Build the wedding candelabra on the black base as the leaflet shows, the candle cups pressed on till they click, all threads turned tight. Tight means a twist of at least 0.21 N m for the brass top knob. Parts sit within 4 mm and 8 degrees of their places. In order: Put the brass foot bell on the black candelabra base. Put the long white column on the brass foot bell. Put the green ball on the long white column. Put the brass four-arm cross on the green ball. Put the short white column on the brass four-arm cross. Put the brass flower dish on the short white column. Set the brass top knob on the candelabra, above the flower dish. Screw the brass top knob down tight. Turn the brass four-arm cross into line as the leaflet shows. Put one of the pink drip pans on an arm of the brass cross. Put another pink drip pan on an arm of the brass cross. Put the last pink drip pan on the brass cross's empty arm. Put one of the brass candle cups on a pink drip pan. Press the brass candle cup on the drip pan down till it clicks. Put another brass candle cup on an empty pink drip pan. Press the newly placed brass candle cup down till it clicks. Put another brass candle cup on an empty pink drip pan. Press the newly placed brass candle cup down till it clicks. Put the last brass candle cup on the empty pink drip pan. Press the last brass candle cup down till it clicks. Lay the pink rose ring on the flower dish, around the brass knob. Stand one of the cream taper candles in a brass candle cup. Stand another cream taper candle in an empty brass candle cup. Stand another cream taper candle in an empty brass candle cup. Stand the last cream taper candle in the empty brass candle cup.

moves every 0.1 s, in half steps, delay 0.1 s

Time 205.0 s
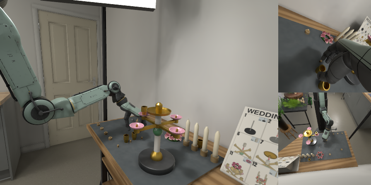C510 R500589446500600499600500495042t520526649i531587650m509587650r486549579e407543385

R499522494t500506500i500494500m500494500
R500510498t500505500i500494500
Rt500504500i500494500m500494500
Rt500503500i500494499m500494499
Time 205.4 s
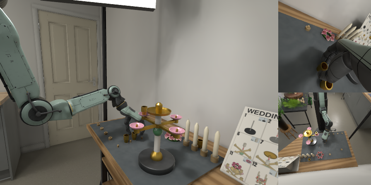C510 R500594445500600500600500495033t520530649i531582650m509582650r486549579e406544384

Rt500503500i500494499m500494499
Rt500504500i500495500m500494500
Rt500499500i500496500m499500500
Rt500501500i500501500m500499500
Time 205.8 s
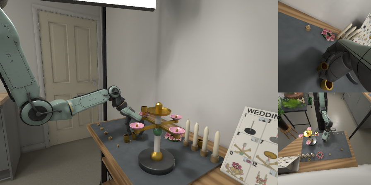C510 R500594444500600500600500495024t520533649i531575650m509576650r486549579e406544384

Rt500507498i500499499m500497498r500500499
Rt501514497i499497499m500494498r500500496
Rt501516496i499493498m499492497
Rr500500496
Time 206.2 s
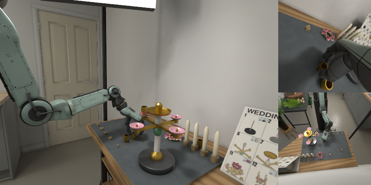C510 R500594444500600500600500495023t520534648i531575650m509576650r486549578e406544384

Ri499493498m499491497r500500497
Rr500500497
R500496500m500492497r500501497
R500480500
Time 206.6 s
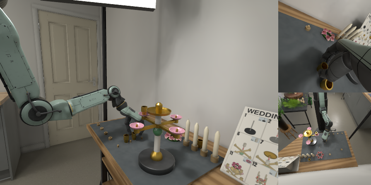C510 R500594444500600500600500495021t520534648i531574649m508575650r486549573e406544384

R506460497t501515496r500501497
R523442493
R541430487r500501497
R552424483500500500500
